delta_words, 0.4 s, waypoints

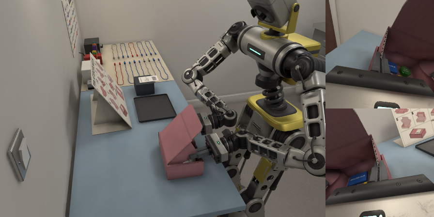R 61 695 966, -98 16 -8, -6 9 99, 2. L 89 694 787, -96 15 -23, -24 -8 97, 2. Base. Camera 789, -2 52 85, 100 3 0

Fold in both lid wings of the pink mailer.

R right 1 down 2 tipleft 1 close 2 L right 1 down 3 tipleft 1 close 2 B500500500
